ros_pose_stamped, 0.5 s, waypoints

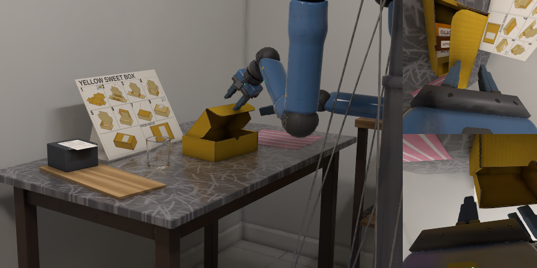R 482 -103 893, 95 18 -26, -22 97 -13, 0. L 500 41 943, 71 -6 -70, 70 7 71, 42. Base. Camera -893 1571 1271, 70 -69 -21, -70 -71 1
right_pose: {position: {x: 0.4825, y: -0.1034, z: 0.8932}, orientation: {x: -0.128, y: 0.784, z: 0.017, w: 0.607}}
right_gripper: {position: 0.0000}
left_pose: {position: {x: 0.5000, y: 0.0413, z: 0.9429}, orientation: {x: 0.636, y: 0.668, z: 0.241, w: 0.302}}
left_gripper: {position: 0.0419}
base: {forward: 0.0000, left: 0.0000, turn_left: 0.000}

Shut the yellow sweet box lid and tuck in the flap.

right_pose: {position: {x: 0.5002, y: -0.1139, z: 0.9032}, orientation: {x: -0.240, y: 0.802, z: 0.022, w: 0.546}}
right_gripper: {position: 0.0001}
left_pose: {position: {x: 0.4915, y: 0.0412, z: 0.9289}, orientation: {x: 0.631, y: 0.673, z: 0.242, w: 0.301}}
left_gripper: {position: 0.0421}
base: {forward: -0.0001, left: 0.0002, turn_left: 0.000}
